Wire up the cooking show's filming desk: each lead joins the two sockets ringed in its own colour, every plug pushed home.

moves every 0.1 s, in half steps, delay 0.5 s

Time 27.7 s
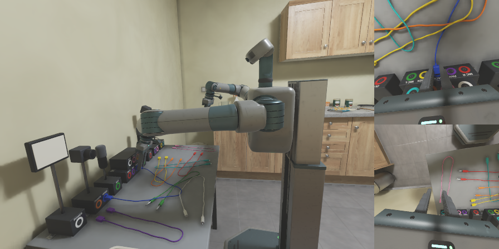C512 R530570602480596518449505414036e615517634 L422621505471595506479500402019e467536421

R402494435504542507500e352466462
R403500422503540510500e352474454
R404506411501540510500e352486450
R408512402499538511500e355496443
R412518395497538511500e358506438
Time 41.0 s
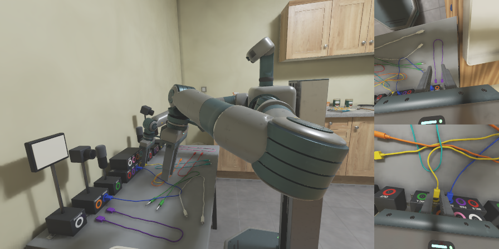C512 R426621515474596506479500402019e506539566 L479576388474596508473501404031e539531312

R528498497
R516496500
hold
hold
hold
hold
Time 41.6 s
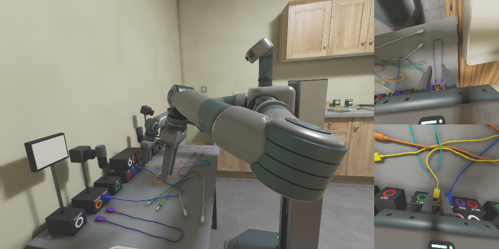C512 R428621515472596506479500402019e508538569 L479577388474596508473501404031e539531312

hold
hold
R494498502490500503500
R485498504482500503500
R479498508482500503500
R475498509
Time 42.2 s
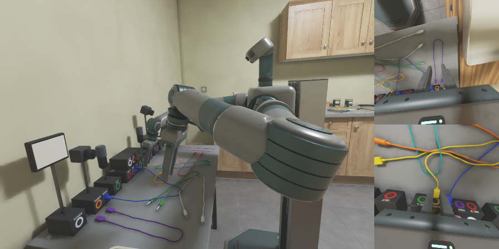C512 R429621515472596506479500402019e508538570 L479577388474596508473501404031e539531312

R461498510
R449498511
R452498513
R459500511
R479500508
R493500504
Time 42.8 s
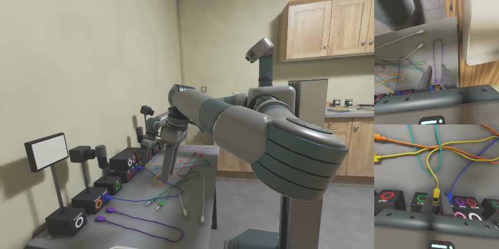C512 R426621516471596498479492403019e509540572 L479576388474596508473500404031e539531312

R501500504
R504498501
R504498501
hold
hold
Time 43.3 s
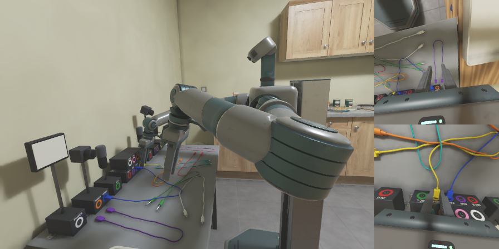C512 R424621516475597497479492403019e508541568 L480576388473596508473500404031e539531312

hold
hold
hold
R504498501500502500517
hold
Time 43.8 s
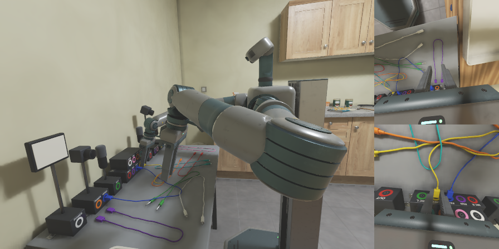C512 R424621516471596498479492403019e508541571 L479577388474596508473501404031e539531312

hold
R502498501
R507480502
R517450502
R531414508500514500500
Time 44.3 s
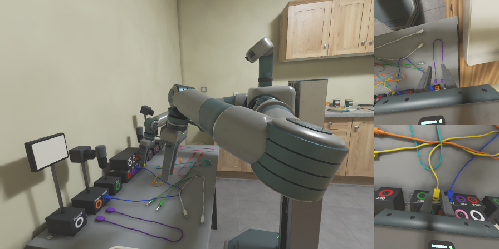C512 R424621516471596498479492403036e509540571 L479577388474596508473501404031e539531312

R548386516502538499500
R561382534504564499500
R572396553503584497500
R579422572505596497500
R585450587505602495500
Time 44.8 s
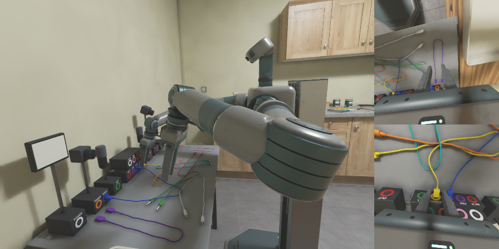C512 R425618516471596498478492403036e509537573 L479577388474596508473501404031e539531312

R586476599505604495500
R586496606504604493500e525486539
R582518607502602493500
R573544603502596493500
R556564589502580493500
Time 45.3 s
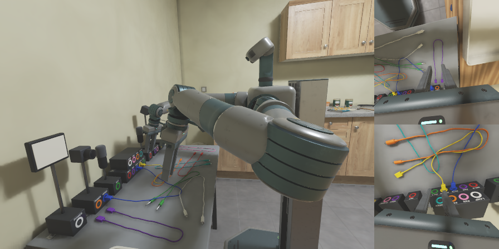C512 R437598524474596513438494422036e513524579 L479577388474596508473501404031e539531312

R539574568501556496500
R522564544501532496500
hold
R505520511
R503506503
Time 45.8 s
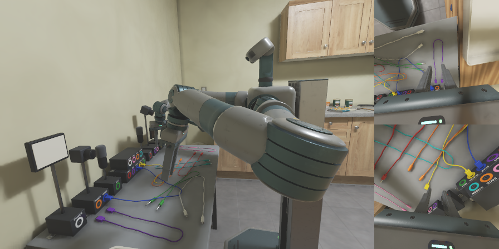C512 R452600544492596526402498478036e517525587 L479577388474596508473501404031e539531312

hold
hold
hold
hold
hold
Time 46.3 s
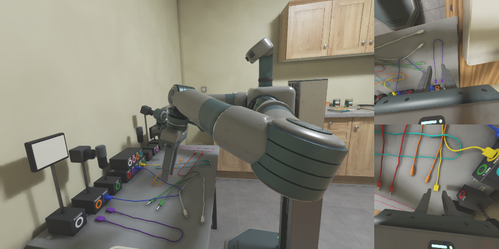C512 R456610551500596528400500497036e518530589 L479577388474596508473501404031e539531312

hold
R503524510501500502500
R503550520
R503572526
R503576526
R502568522
R503556518
R501540512
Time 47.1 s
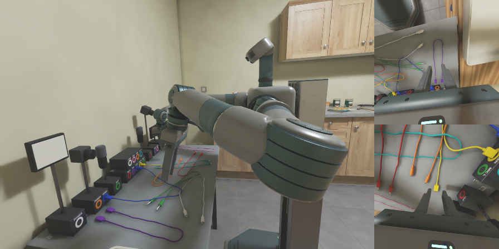C512 R456612551499596528400500497036e518531589 L479577388474596508473501404031e539531312

R503526510
R502516506
R503506503
hold
hold
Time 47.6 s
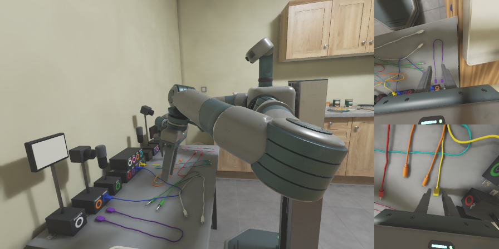C512 R456625555499596528400500497036e519539590 L479577388474596508473501404031e539531312

R502498501500500500464
hold
hold
hold
hold
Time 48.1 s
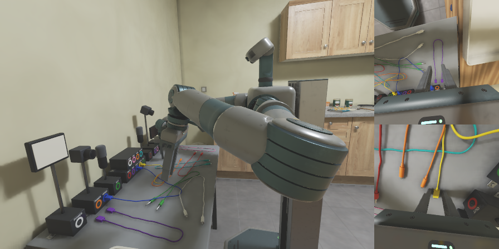C512 R456628556499596528400500497036e519540590 L479577388474596508473501404031e539531312

hold
R502492499
R502464499498498501500
R502430501498494501500
R503392512500474500500
R505372526500452500500
R507380558500430500500
R511404588500418500500
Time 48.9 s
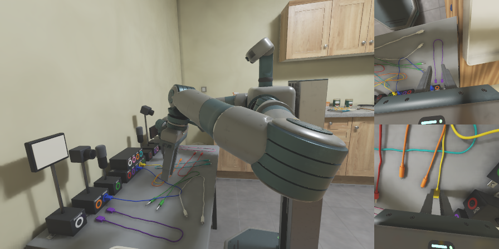C512 R456628556499596528400500497019e519539590 L479577388474596508473501404031e539531312

R512446617500410500500e596464597
R514480633500408500500
R514504641502406499500
R513516643502406499500
R511524644502406501500
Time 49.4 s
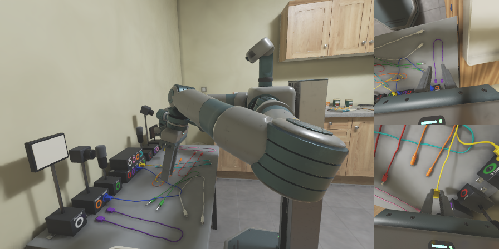C512 R456608561492596526404499472019e527527600 L479577388474596508473501404031e539531312

R507532643501410502500
R490556629501424502500
R473574608501442502500
R455580574502464501500
R450568544
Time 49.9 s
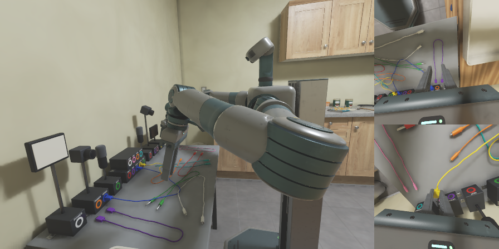C512 R458605586478596517438500421019e548527618 L479577388474596508473501404031e540531312

R462542520
R479520506
hold
R500500500
hold
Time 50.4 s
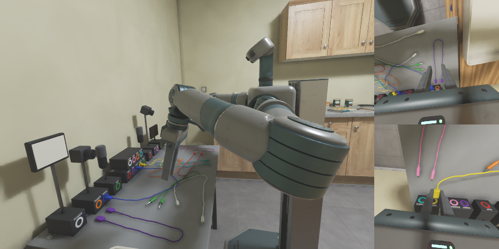C512 R454617608473596505477499403019e553535621 L479576388474596508473500404031e540531312

R502500499500498500500
hold
R502498499
hold
hold
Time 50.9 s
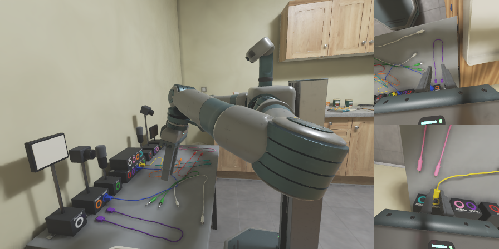C512 R450621609473596506478500402019e550537620 L479576388474596508473500404031e540531312

hold
hold
hold
R494498502
R486498504501500502500
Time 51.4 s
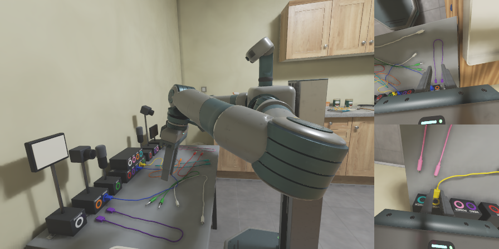C512 R450621609473596506479500402019e550537620 L479577388474596508473500404031e540531312

R479500506
R475500507
R463498510
R453498510
R456498512
R464498512
R481498507
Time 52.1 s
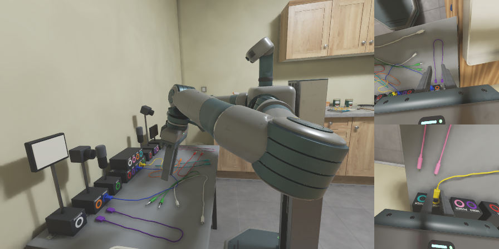C512 R447621610472596506479500402019e548537618 L479577388474596508473500404031e540531312

R493498506
R501498504e516488512
R505498503e518490514
hold
hold
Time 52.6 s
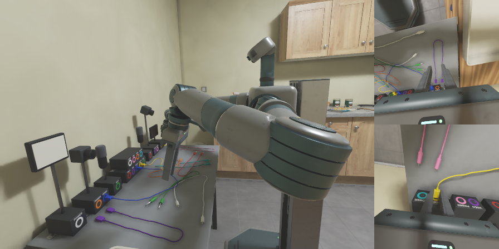C512 R445621610475597505479500402019e543539615 L480576388474596508472501404031e539531312

hold
hold
hold
R500498500501500502512
hold
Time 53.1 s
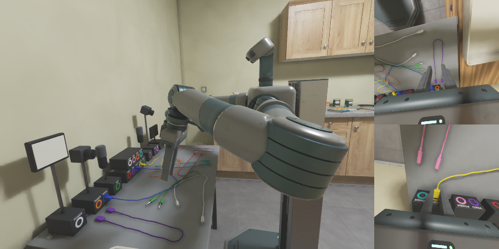C512 R445621610473596506479500402019e545537617 L479577388474596508473501404031e539532312

hold
hold
R508480500
R518448497
R536408495
R558376491500502500500
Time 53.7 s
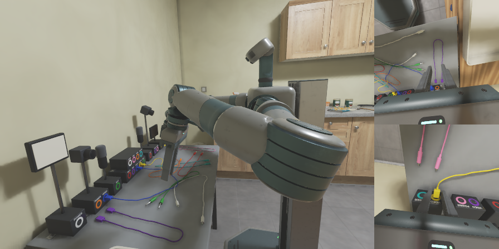C512 R444621610472596506479500402031e546537617 L479577388474596508473500404031e539532312

R586366488
R614376485
R640398482499502498500
R660424481499504498500e629466551
R673442481e641476548
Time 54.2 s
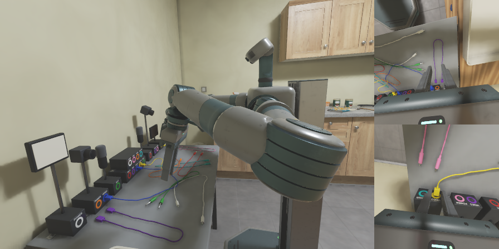C512 R447613610472596506479500402031e551532620 L479577388474596508473501404031e539532312

R679454480498504499500
R681460479497504497500
R679460480
R679460480499504496500
R679462480
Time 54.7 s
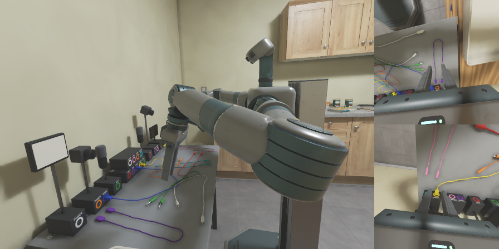C512 R470592607471596507477501403031e573523630 L479576388474596508473501404031e539531312

R679462480499504496500
R677462480
R661464483
R637472485
R598480489
